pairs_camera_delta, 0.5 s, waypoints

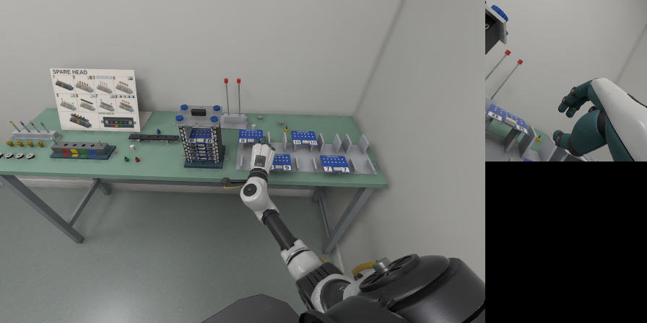R 67 -45 834, 18 -25 95, 10 -96 -27, 28, tips 15 25 124, 24 68 126, 6 68 125, -10 41 66, -21 39 60. Base. Head -28 45. Camera 713, 0 -70 -71

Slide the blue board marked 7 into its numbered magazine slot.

position x=+197 y=+14 z=+32 rotation rx=-30.2 ry=-5.8 rz=-0.1 grip=+1 thumb thumb_x=+0 thumb_y=+0 thumb_z=+0 index index_x=+0 index_y=+0 index_z=+0 middle middle_x=+0 middle_y=+0 middle_z=+0 little little_x=-1 little_y=+0 little_z=-1 | base forward=+0 left=+0 turn_left=+0.0
